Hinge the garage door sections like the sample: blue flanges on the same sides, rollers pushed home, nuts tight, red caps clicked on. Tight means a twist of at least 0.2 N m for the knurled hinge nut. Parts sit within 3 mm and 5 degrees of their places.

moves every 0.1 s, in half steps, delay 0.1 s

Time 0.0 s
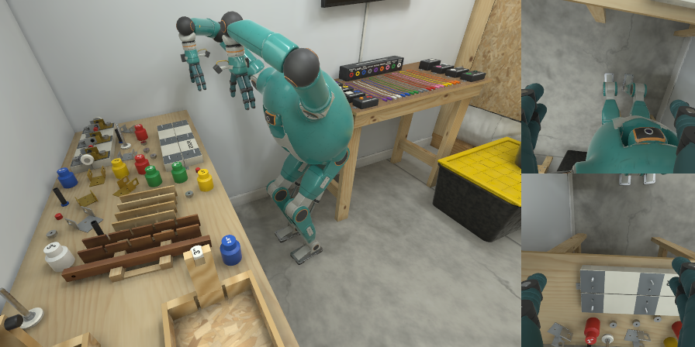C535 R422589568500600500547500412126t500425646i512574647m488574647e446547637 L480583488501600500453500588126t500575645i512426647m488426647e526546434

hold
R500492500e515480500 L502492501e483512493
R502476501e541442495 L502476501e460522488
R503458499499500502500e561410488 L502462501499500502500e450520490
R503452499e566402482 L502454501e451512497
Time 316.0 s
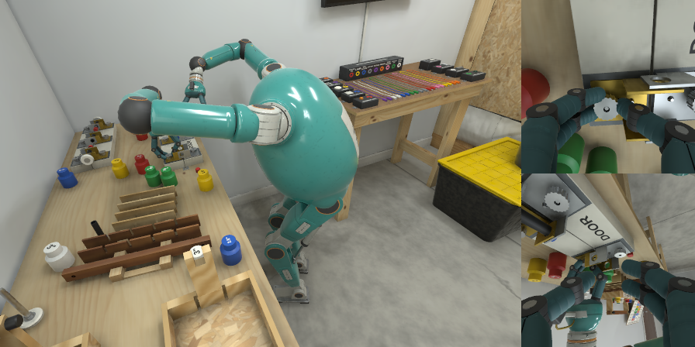C535 R423610522491571430599500487027t500478645i512522647m488522646e477566619 L403631482501600500597499523011t500516644i512493644m488483646e423562411

L499500493500512500500i500521488m500535481
L500498494500512500500
L499498493498512499500e501492498
L499498493498512499500
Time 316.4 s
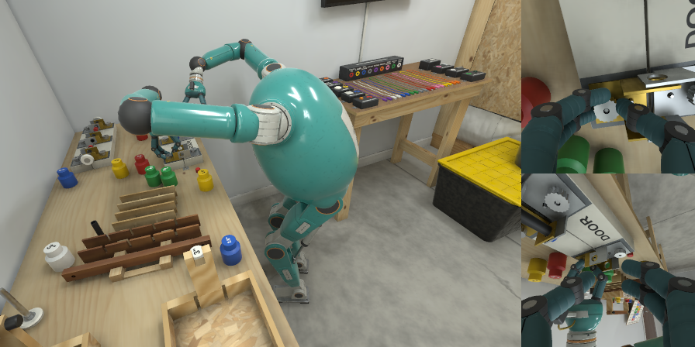C535 R423610522491571430599500487027t500478645i512522647m488522646e477566619 L403631483501600500599499514010t500516644i512495643m488483646e423561411

L499498493500512500500
L499498493500512500500i500519490
hold
hold
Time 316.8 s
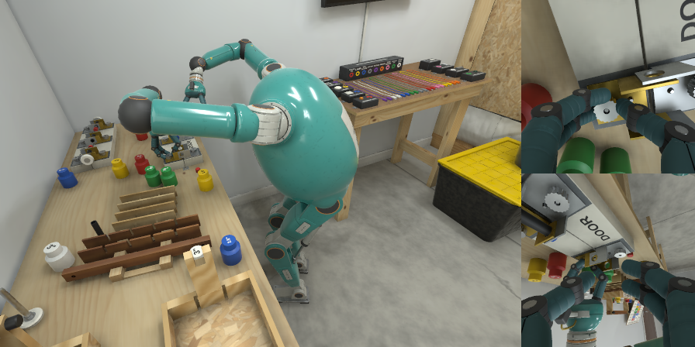C535 R423610522491571430599500487027t500478645i512522647m488522646e477566619 L403631483501600500600499508010t500516644i512495644m488483646e423561411

L501500498500500500500
hold
Li500517490m500536480
Lt500466477i500510492
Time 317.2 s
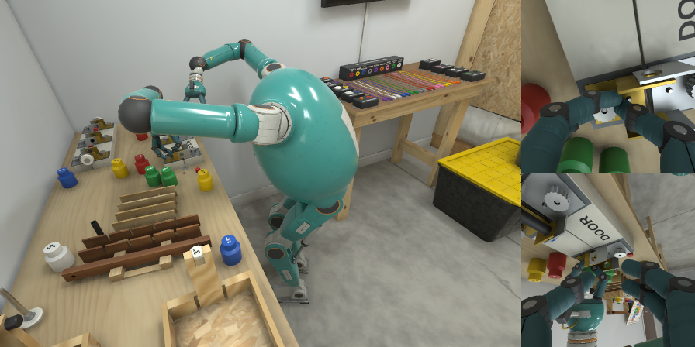C535 R423610522491571430599500487027t500478645i512522647m488522646e477566619 L404631483501600499600499508003t500513643i512507638m488480646e423561411

hold
L500500500500500500500
Lt500467478i500507495m500538479
hold
hold
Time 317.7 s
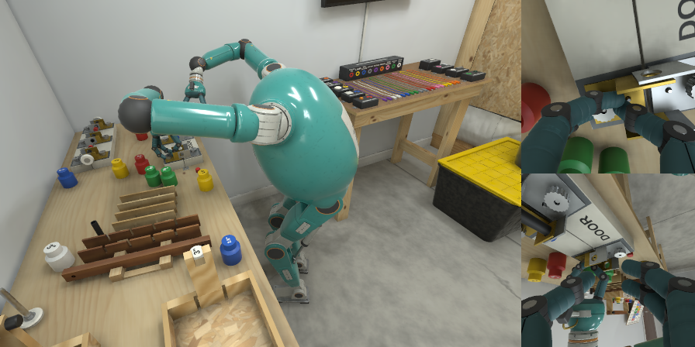C535 R423610522491571430599500487027t500478645i512522647m488522646e477566619 L404631483500600499600500508002t500513643i512507637m488480646e423561412

L500500500500500500500
hold
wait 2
L495498496501500498500t500472483i500506496m500535483
L492498492503498497500t500487494i500503498m500516495
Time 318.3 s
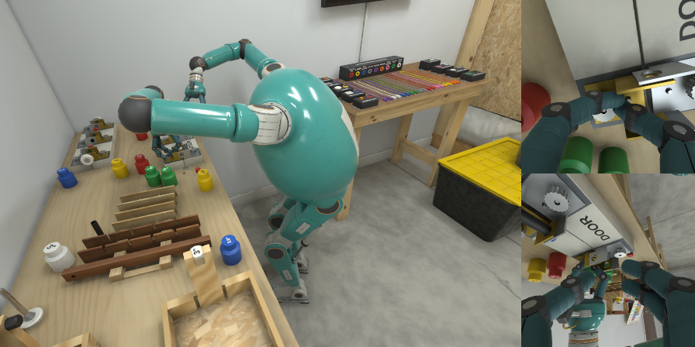C535 R423610522491571430599500487027t500478645i512522647m488522646e477566619 L404631483500600499600500509002t500513643i512507637m488480646e423561412

L492498492503494497500t500501500i500499500m500499500
L494498493501488498500t500501500i500498500m500498500
L496498494498484499500t500501499i500496500m500496500
L495498496498480499500t500501499i500495501m500496500
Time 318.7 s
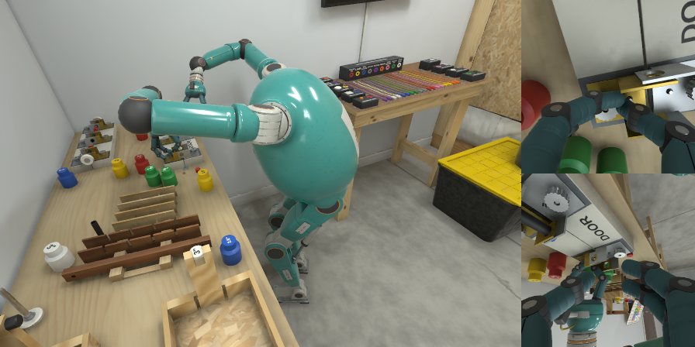C535 R423610522491571430599500487027t500478645i512522647m488522646e477566619 L403631482501600500599499515007t500517644i512507637m488479647e423561411

L495496496500462500500
L497494497500440500500i500494503m500501500
L498500499500432500500i500495502m500503500
L499504502500438500500i500498501m500503500e502490505
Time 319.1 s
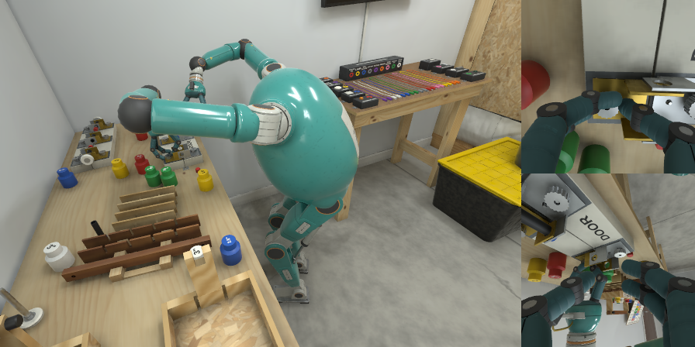C535 R423610522491571430599500487027t500478645i512522647m488522646e477566619 L403630482501600500585499552012t500519643i512504637m488477647e423560411

L500504500500462500500t500498499i500498501
hold
L498504499i500497502
hold
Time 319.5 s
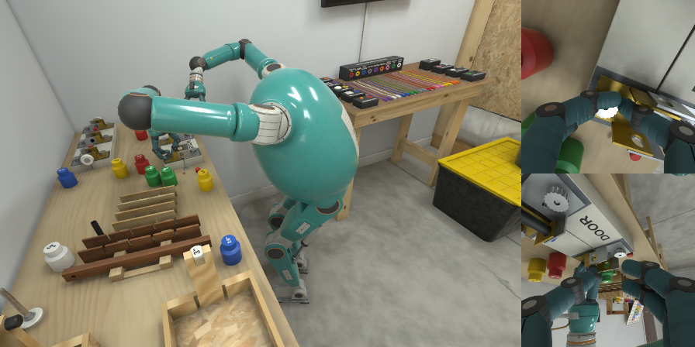C535 R423610522491571430599500487027t500478645i512522647m488522646e477566619 L403631482501600500575499566010t500518643i512504636m488479647e423559411

Lt500505502i500483511m500504500
L499504497m500505500
Lt500505502i500484510m500505500
L497508497t500494499i500489507m500507498
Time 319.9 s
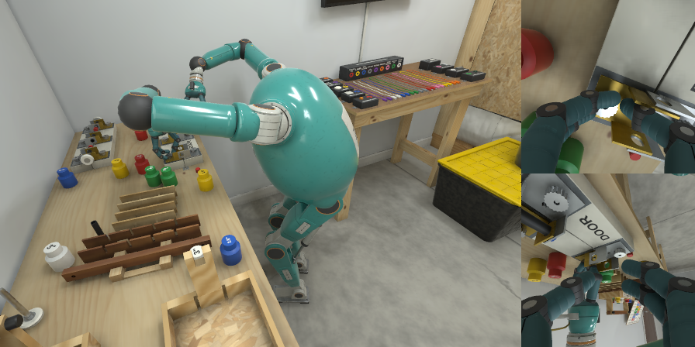C535 R423610522491571430599500487027t500478645i512522647m488522646e477566619 L403630482501600501576499565013t500522644i512504638m488480647e423559411

Lt500477491i500500502m500519492
Lt500464479i500510495m500531484
Lt500464476i500512493m500533482
Lt500465476i500514492m500535481
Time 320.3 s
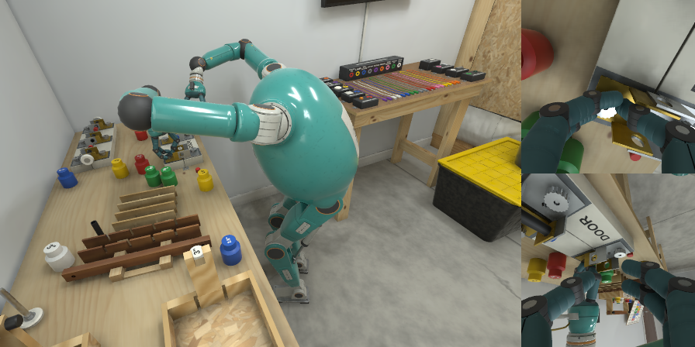C535 R423610522491571430599500487027t500478645i512522647m488522646e477566619 L403631482501600501576498565003t500514642i512508637m488481646e423559411

Lt500467479i500511494m500536481
L498510495498514499500m500535482
L498510495498528499500t500472482
L500510496497534501500
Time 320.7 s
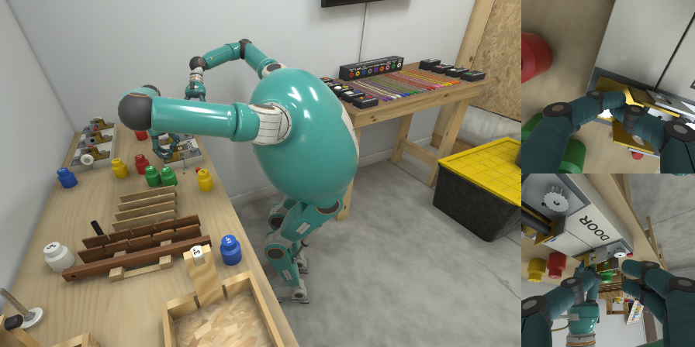C535 R423610522491571430599500487027t500478645i512522647m488522646e477566619 L403630482502600501581498558000t500510640i512509637m488482647e423560411

L500510496497534501500
L500510494497528501500
L499512493498520499500
L498500499500500500500
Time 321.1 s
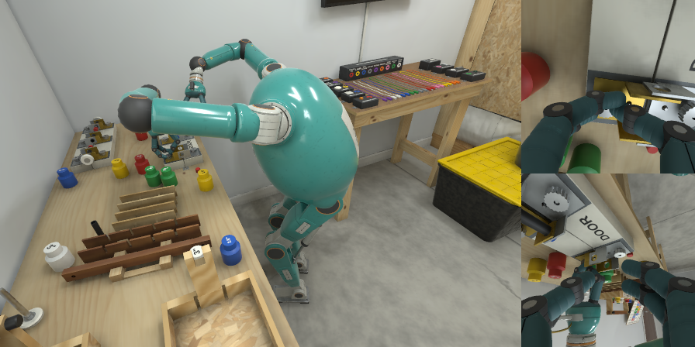C535 R423610522491571430599500487027t500478645i512522647m488522646e477566619 L403630482502600501591498542000t500510640i512509637m488483646e423560410

hold
Lt500470480i500512493m500535481
hold
hold
Lt500471481m500534483
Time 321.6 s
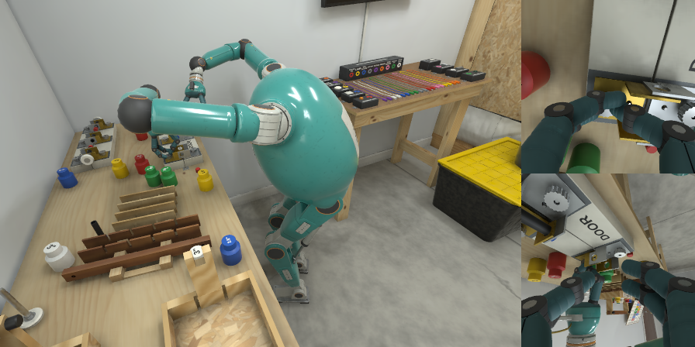C535 R423610522491571430599500487027t500478645i512522647m488522646e477566619 L403630482502600502589498545000t500510641i512509638m488483646e423560410

Lt500485493i500506497m500517494
L500498500t500500499i500499500m500500501
L500496500t500501500i500498500m500498500
L501492503t500503500i500497500m500497500
L501488503t500503499i500496500m500496499
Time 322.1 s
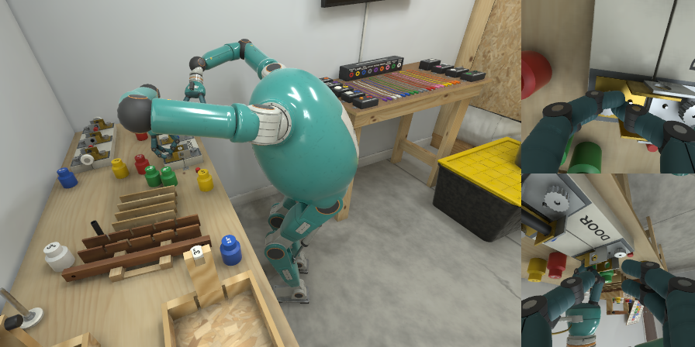C535 R423610522491571430599500487027t500478645i512522647m488522646e477566619 L403629482501600501589498545001t500512641i512507637m488481647e423560410

L499488502t500502500i500496501m500496500
L500492500t500504502i500483506m500498500
Lt500506503i500478508
Lt500506504i500478508
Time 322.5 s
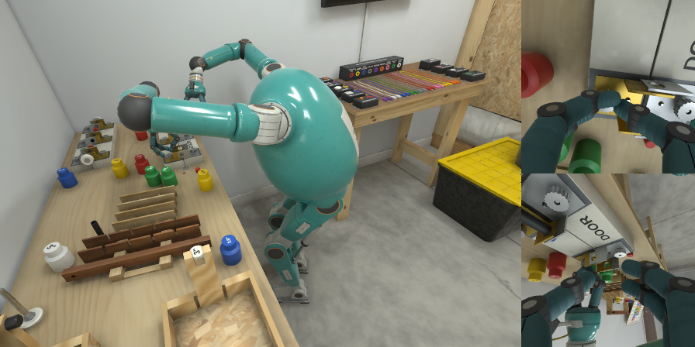C535 R423610522491571430599500487027t500478645i512522647m488522646e477566619 L403627482501600501589498545012t500516643i512495641m488479647e423559410

Lt500505503i500485505
L500500500500502500500t500504502i500491503
L499498497500510500500
L500496496497518501500
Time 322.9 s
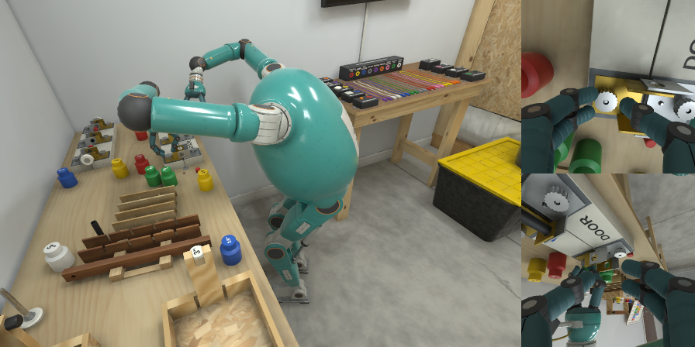C535 R423610522491571430599500487027t500478645i512522647m488522646e477566619 L403627482501600501591498542025t500521645i512481646m488479647e424559410

hold
L500498500500504500500i500499500
L500500500
hold
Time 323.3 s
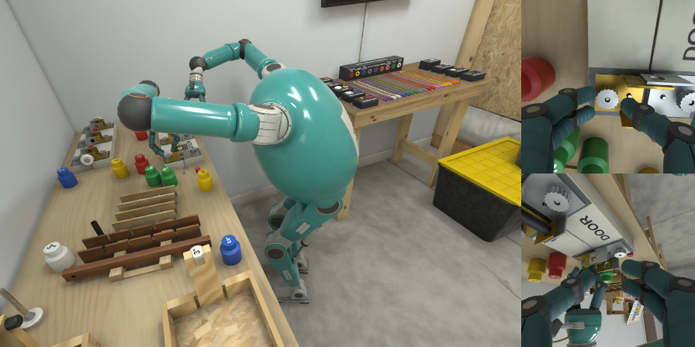C535 R423610522491571430599500487027t500478645i512522647m488522646e477566619 L403626482501600501593499537026t500522645i512479647m488479647e424559410

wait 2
L500508500
L502516501498500499500
L502520501498490499500
L499518502499476502500
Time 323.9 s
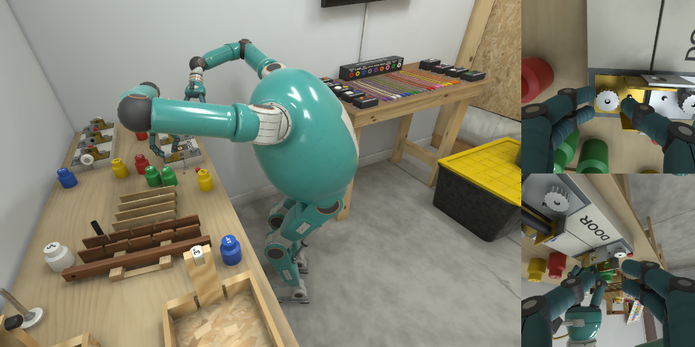C535 R423610522491571430599500487027t500478645i512522647m488522646e477566619 L403629482501600500593499537026t500522645i512479647m488479647e423560411

L500514500499458502500
L500508500500448500500e501492507
L500504500501464498500
L500500500500486500500
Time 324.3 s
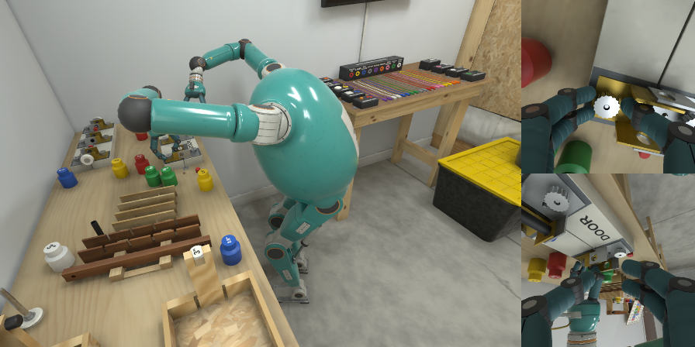C535 R423610522491571430599500487027t500478645i512522647m488522646e477565619 L403631482501600500577499564026t500522645i512479647m488479647e423559411

hold
hold
Lt500496500i500504500m500504500
Lt500495500i500505500m500505500
L497500501t500495500i500505500m500505500
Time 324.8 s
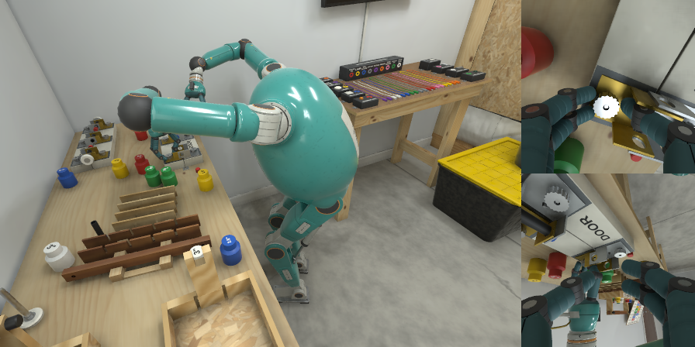C535 R423610522491571430599500487027t500478645i512522647m488522646e477566619 L403631482501600500575500566021t500519646i512482647m488481647e423559411

Lt500500499i500505500m500501500
Lt500492497i500505498m500506498
L500500500t500475488i500517492m500519492
Lt500462477i500528485m500531485
Lt500461474i500529484m500533483
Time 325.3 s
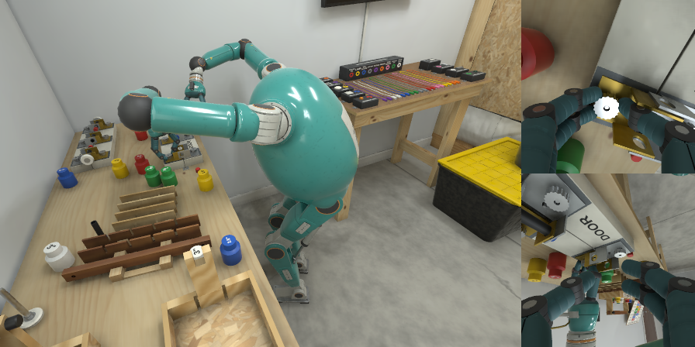C535 R423610522491571430599500487027t500478645i512522647m488522646e477566619 L403631482501600500576500566015t500517645i512487645m488482646e423560411

Lt500467480i500524489m500529486
Lt500466479i500524488m500531485
Lt500463475i500527486m500534482
Lt500462473i500528484m500535481
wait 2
L499498497500502500500t500462474
L499498497500514500500
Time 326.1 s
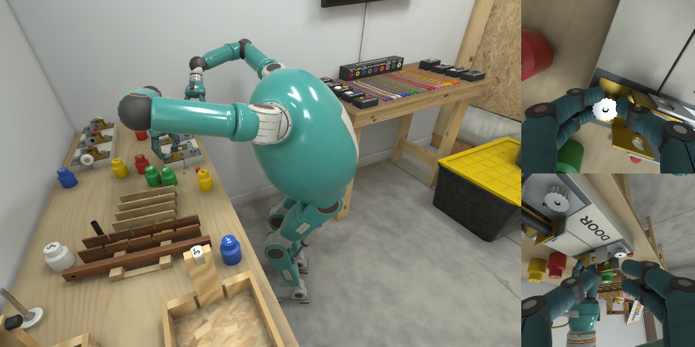C535 R423610522491571430599500487027t500478645i512522647m488522646e477566619 L403631482501600500576500565012t500515644i512491644m488482646e423560412

L500498496500526500500i500524487m500536480
L502498494498532499500i500520489
L502498494498534499500
L500498494500536500500
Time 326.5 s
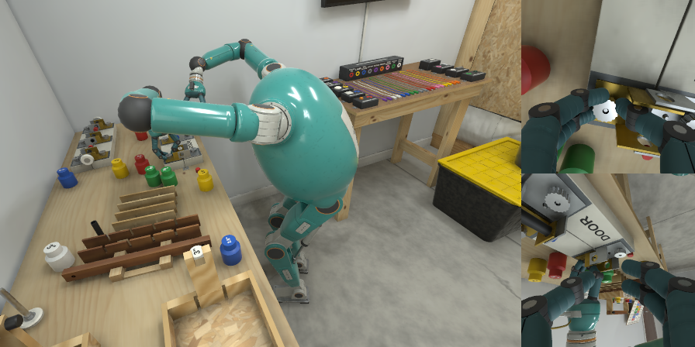C535 R423610522491571430599500487027t500478645i512522647m488522646e477566619 L403631483500600499588500547010t500515644i512493643m488482646e423561412

L501500498500500500500
hold
Li500505498m500540477
Lt500466476i500508495m500539478
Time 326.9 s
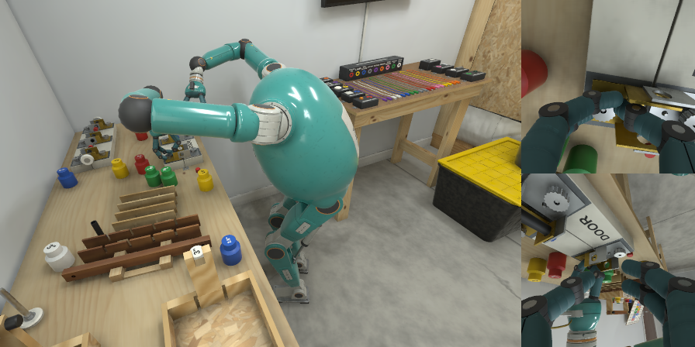C535 R423610522491571430599500487027t500478645i512522647m488522646e477565619 L403631483500600499588500548003t500513643i512506637m488480647e423561412

hold
Lt500467478i500507495m500538480
L497498497t500483491i500503498m500520493
L497496497t500501500i500499500m500500501
L497492497t500501500i500498500m500499500
L497490497t500502500i500496501m500497500
L498488499t500502499i500495501m500496499
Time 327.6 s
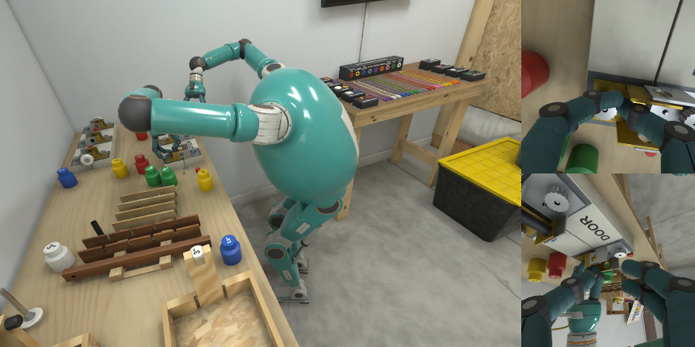C535 R423610522491571430599500487027t500478645i512522647m488522646e477566619 L403630482500600499588500547009t500517644i512505637m488478647e423560412

L498486499
L500490500m500499500
Lt500501501i500487505m500503500
Lt500502502i500483507
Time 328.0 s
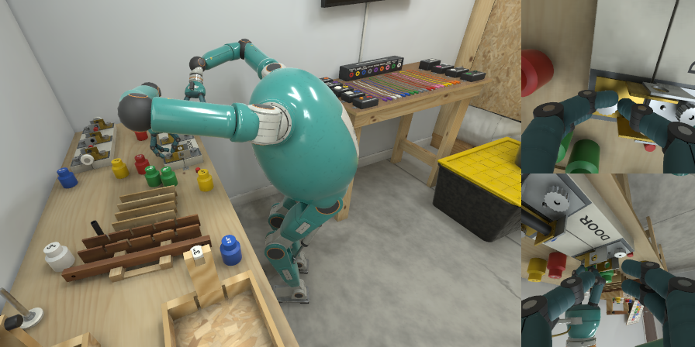C535 R423610522491571430599500487027t500478645i512522647m488522646e477566619 L403628482500600499588500547015t500519644i512497640m488477647e423560411

Lt500503502i500482507
Li500487505
L501494498500508500500t500502500
L500488494503522499500i500496501
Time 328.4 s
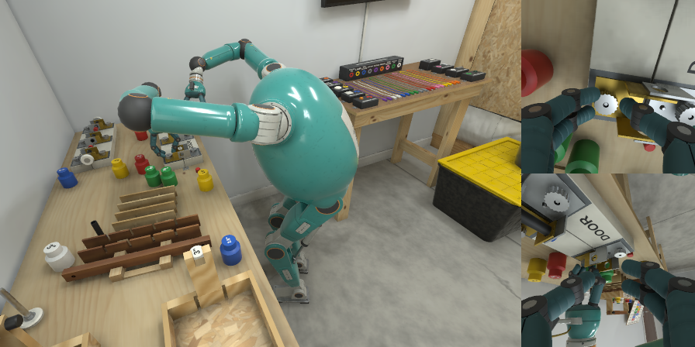C535 R423610522491571430599500487027t500478645i512522647m488522646e477566619 L403628482500600499590500543024t500521645i512481646m488479647e423560411

L500488494503522499500t500501500
Li500498500
hold
hold
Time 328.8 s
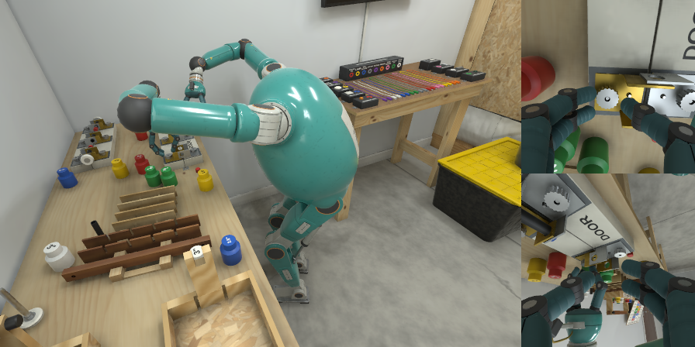C535 R423610522491571430599500487027t500478645i512522647m488522646e477566619 L403627482501600500593499537026t500522645i512479646m488479647e423560410

L499508502
L499514502
L500518500498490499500
L502518501498476499500
L499514502500458500500e499498502
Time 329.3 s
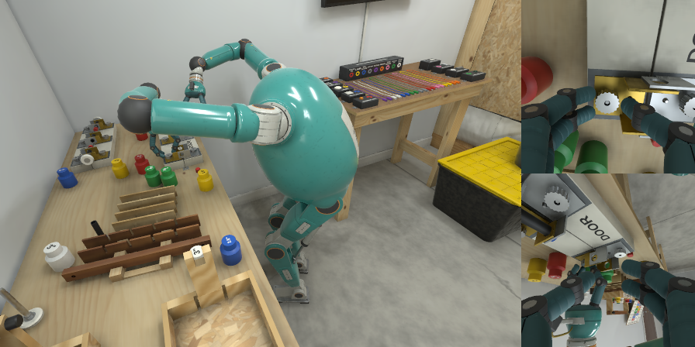C535 R423610522491571430599500487027t500478645i512522647m488522646e477566619 L403630482501600500590499544026t500522645i512479646m488479647e423561411

L500508500500446500500e499492502
L500504500500462500500e500494500
hold
hold
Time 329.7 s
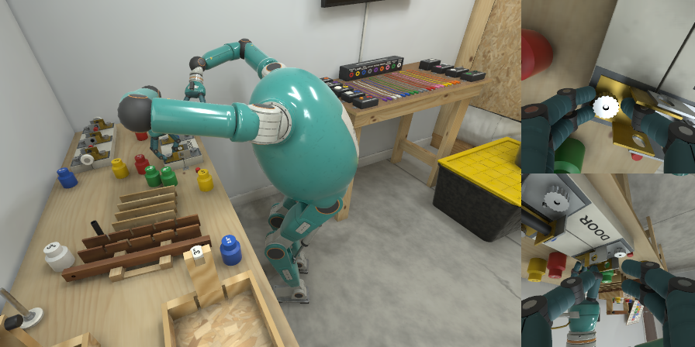C535 R423610522491571430599500487027t500478645i512522647m488522646e477565619 L403631482501600500575499566026t500522645i512479646m488479647e423560411

hold
L497500501t500496500i500504500m500505500
hold
L498500499t500496500i500504500m500505500
Li500504500m500500499
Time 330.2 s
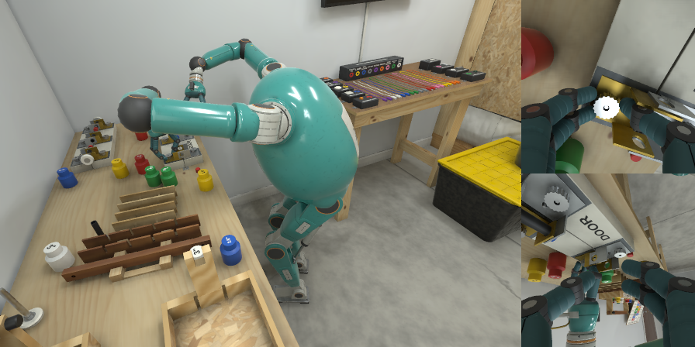C535 R423610522491571430599500487027t500478645i512522647m488522646e477565619 L403631482501600500575499566021t500519645i512482646m488481647e423560411

Lt500501500i500504500
Li500504501m500499500
Lt500492497i500504498m500507498
L500500500500502500500t500475489i500516493m500520493
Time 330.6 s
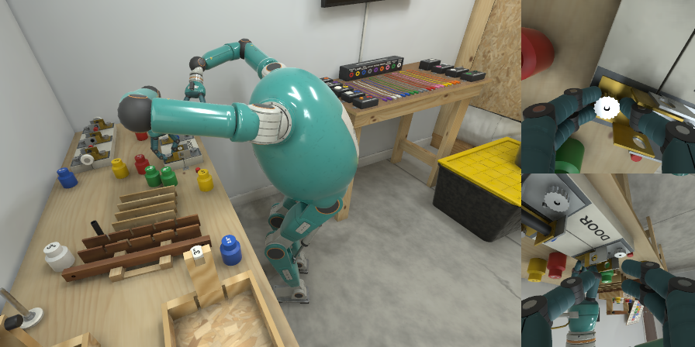C535 R423610522491571430599500487027t500478645i512522647m488522646e477565619 L403631482501600500576499566017t500518645i512486646m488482646e423560411

L500500500500514500500t500463477i500527485m500530486
L500500500500528500500t500469482i500522489m500525489
L501500498500534500500t500469482m500526488
L500498496500532500500t500466479i500522489m500530485
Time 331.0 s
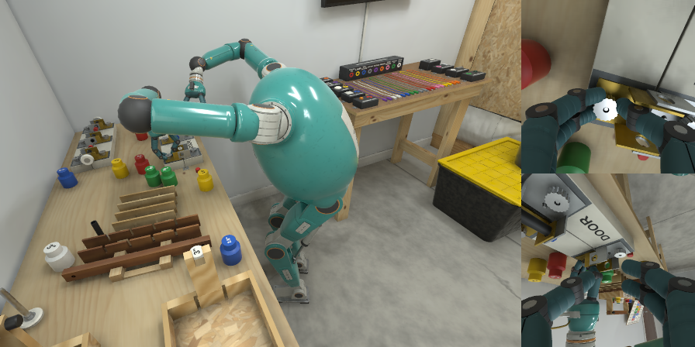C535 R423610522491571430599500487027t500478645i512522647m488522646e477565619 L403631482501600500585499552011t500515644i512492643m488482646e423561411

L500498496500524500500t500463475i500520489m500534482
L500498494500518500500t500462474i500521489m500536481
L500498494500514500500i500520489
L501500498500494500500
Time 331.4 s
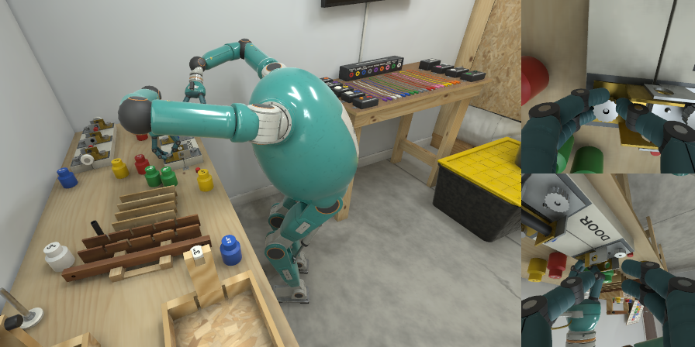C535 R423610522491571430599500487027t500478645i512522647m488522646e477565619 L403631483501600500592499540010t500515644i512494643m488482646e422562411

hold
hold
Li500518490m500537479
hold
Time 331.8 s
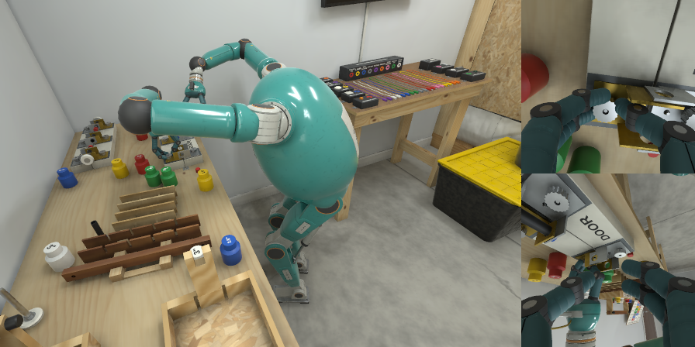C535 R423610522491571430599500487027t500478645i512522647m488522646e477565619 L403631483501600500589499545003t500513643i512505637m488480647e422562411

L498498495t500480490i500502500m500521492
L496498490503498499500t500502501i500489506m500502500
L496498488503494499500t500503501i500487506m500501500
L498500488500490500500t500504500i500486506m500499500
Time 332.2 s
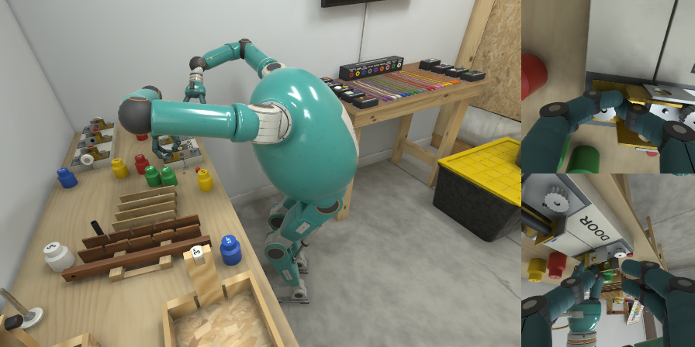C535 R423610522491571430599500487027t500478645i512522647m488522646e477565619 L403631483501600501588498547007t500516645i512506638m488479647e423562410

L497500490498486499500t500503499i500485505m500499499
L497498490498482499500i500484505
L496498490500492500500t500500499i500482507
L496496490500514500500t500499500i500479508
